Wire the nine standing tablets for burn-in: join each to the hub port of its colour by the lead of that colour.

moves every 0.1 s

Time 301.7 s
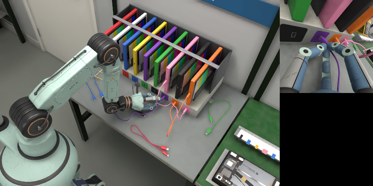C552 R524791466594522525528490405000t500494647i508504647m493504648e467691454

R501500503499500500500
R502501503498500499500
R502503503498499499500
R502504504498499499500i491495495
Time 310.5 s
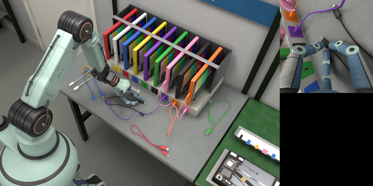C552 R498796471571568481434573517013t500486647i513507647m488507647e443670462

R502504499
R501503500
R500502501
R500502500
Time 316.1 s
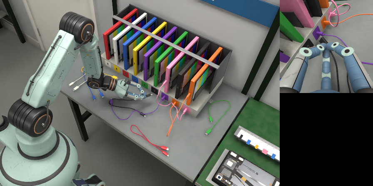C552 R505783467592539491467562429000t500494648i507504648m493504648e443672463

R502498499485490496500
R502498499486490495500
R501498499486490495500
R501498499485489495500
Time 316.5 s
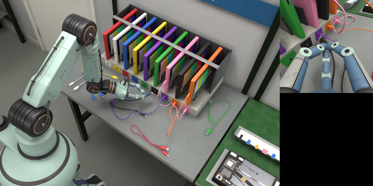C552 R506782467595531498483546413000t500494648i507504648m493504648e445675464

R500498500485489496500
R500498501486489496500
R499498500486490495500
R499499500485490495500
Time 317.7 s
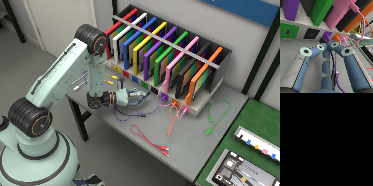C552 R507787470595519523525492404000t500494648i507504648m493504648e454688465

R511518515
R507512511
R504505505
hold
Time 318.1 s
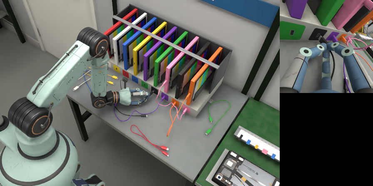C552 R510791474595519523525492403000t500494648i507504648m493504648e455693466

R500500500
hold
hold
R501501502499500500500
R501502503499500501500
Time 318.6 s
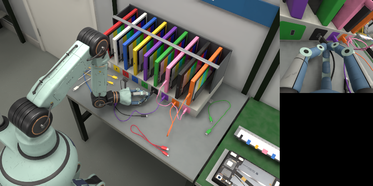C552 R510792475595520523525491404000t500494648i507504648m493504648e455693466

R501502504
R502501503
R502500502
R501500501
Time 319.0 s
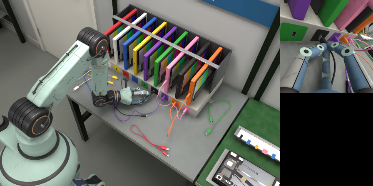C552 R510792476595520523525491404000t500494648i507504648m493504648e455693466

R501500501
R501500501
R502499501
R503498501
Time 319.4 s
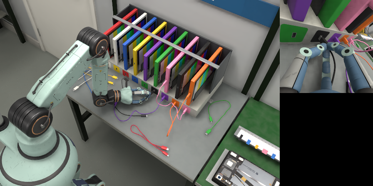C552 R511792476595520523525491404000t500494648i507504648m493504648e455693466

R503498501
R502499502
R501500503499500499500
R501501503498499499500
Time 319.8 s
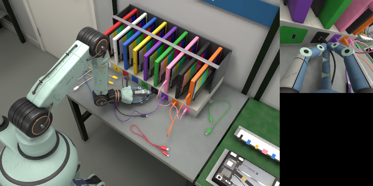C552 R511792477595520523525490404000t500494648i507504648m493504648e455692466

R502503503498499499500
R503504504498500498500
R503504505498499498500
R504504505498499499500
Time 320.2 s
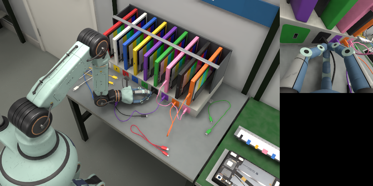C552 R512793478596518523525486404000t500495647i507505648m493504648e455694467

R504503505
R504502505
R504501504
hold
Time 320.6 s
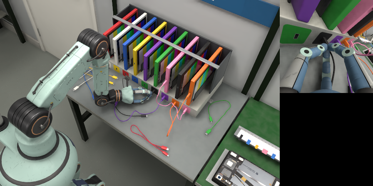C552 R512793478596518522525486404000t500495647i506506648m492505648e455695467

hold
hold
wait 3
R502501502
R501501501
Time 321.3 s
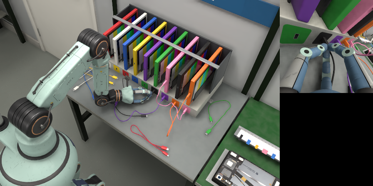C552 R512793478596518523525486404000t500495647i506506648m492504648e455695467

R500501500
R500500499
R499500498
R498500497
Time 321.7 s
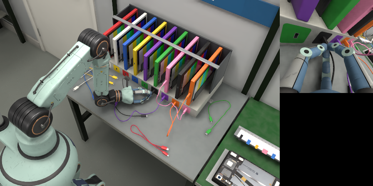C552 R512793478596518523526486404000t500495648i507505648m492504648e455695467

R498500498499500500500
hold
hold
hold
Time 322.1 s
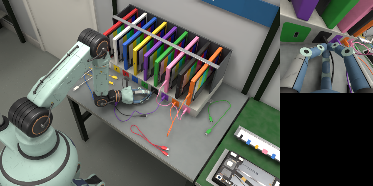C552 R512793478596518523526485405000t500494648i507504648m493503648e455695467

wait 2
Rt500507496m510495495
R498498499t500501498i496497497m505499497
R496497500t500493498i505502498m496503498
R493496501t500489499i509505499m492506499
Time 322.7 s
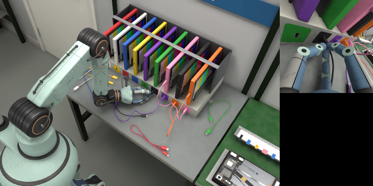C552 R511792478596518523526485405003t500490646i508504646m491504646e455694467

R488495502t500490500i509505500m491507499
R483494503
R480488502m497502500
R479482501
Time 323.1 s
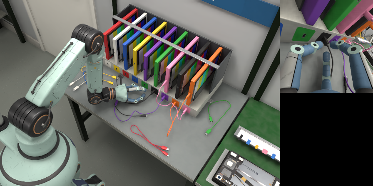C552 R503788479596518523526485405020t500482647i516509647m484509646e449691469

R486486500
hold
hold
hold
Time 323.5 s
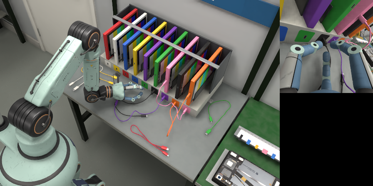C552 R501786479596518523526485405021t500482647i516509647m484509646e446688470

R497494501
R495486502
R499482501
R504484499
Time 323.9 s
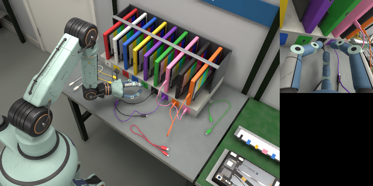C552 R500780479596518523526485405021t500482647i516509647m484509646e444683469

R504490498
hold
R500500500
hold
B499500500
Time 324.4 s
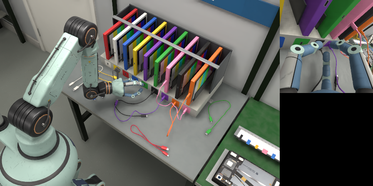C552 R501778479596518523526485405021t500482647i516509647m484509646e445680467

R500500500 B490500500
B475500500
B461500500
B454500500
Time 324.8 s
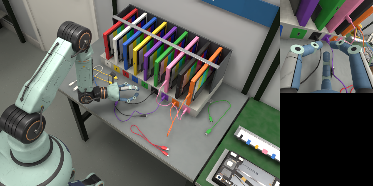C552 R494778469596518523526485405021t500482647i516509647m484509646e439680460

B457500500
B470500500
hold
hold
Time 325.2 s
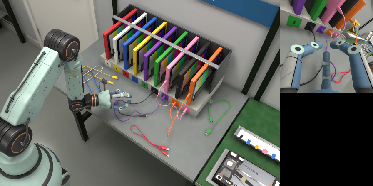C552 R487778460596518523526485405021t500482647i516509647m484509646e431680449

hold
hold
hold
hold
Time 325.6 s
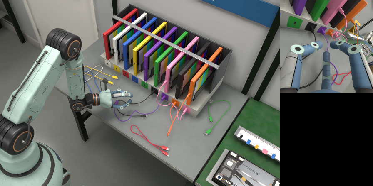C552 R487778461596518523526485405021t500482647i516509647m484509646e431680450

hold
R500500501499502503500t500503500i497498500m504498501
R498499502499504506500t500507497i492496496m507496497
R497497504499506511500t500503500i497499500m503498500
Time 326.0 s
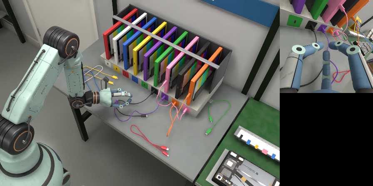C552 R487778461595524519523485404011t500486646i511507645m488507645e430677449

R498497505499508515500t500507497i491495496m508495496
R498497506499508516500t500498501i502501501m498501501
R497498506500508517500t500498501i502501501m498501501
R496498505501508517500
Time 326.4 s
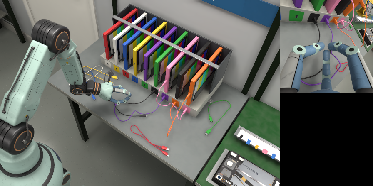C552 R486778463588547507514489402011t500486646i511507646m488507646e424665443

R496497504501507517500
R496496503501507517500
R495496501502507517500
R494497500503506518500
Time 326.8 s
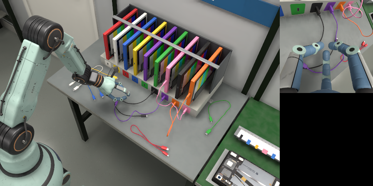C552 R483777464574567500506494400013t500485647i512507646m487507646e422656436

R494498499504506517500
R494499499505505517500
R495500499506503517500
R497501499508502516500
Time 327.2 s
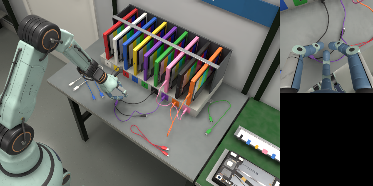C552 R480777464555584502500503400013t500485647i512507646m487507646e422650428

R498502499510501515500
R500503498512499514500
R501504497513497514500
R500504495513496513500
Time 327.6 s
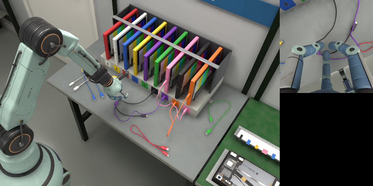C552 R479779464536591519499521402013t500485647i512507646m487507646e426647421

R498504494513495512500
R494505493513495512500
R492506492514496512500
R491506491515497511500
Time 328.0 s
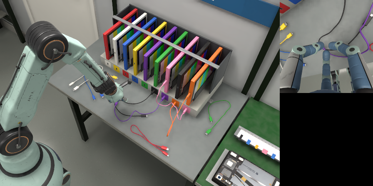C552 R476781461518590539500540408013t500485647i512507646m487507646e431647415

R490506491515499510500
R489508493516501508500
R489510495517503506500
R489511496517505504500
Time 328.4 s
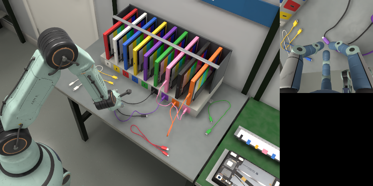C552 R471784459510580560492561421013t500485647i512507646m487507646e439650412

R489510497516506502500
R491508497513506501500
R493508498509505500500
R496518500
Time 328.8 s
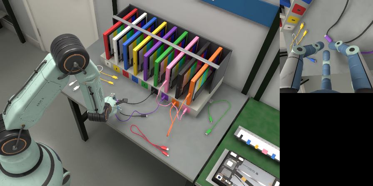C552 R468788459515569571486573433013t500485647i512507646m487507646e447657413

R499528501
R500522501501500500500
hold
hold
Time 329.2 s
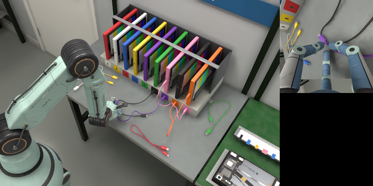C552 R467795459515568572485573434013t500485647i512507646m487507646e453665416

hold
Rt500497500
hold
Rt500498500
hold
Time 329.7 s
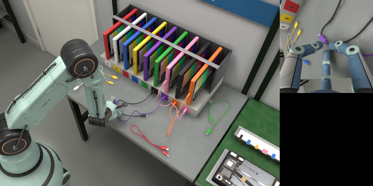C552 R467795459515568572485573433015t500483647i512507646m487507646e453665416

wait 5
R501501501
R501501504500501500500
R500500506
R500500506500501500500
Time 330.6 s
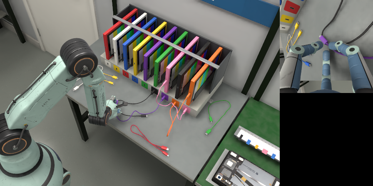C552 R468795461516568572485573434015t500483647i512507646m487507646e452666417

R500501506500502500500
R501502505
R501502505
R501502505
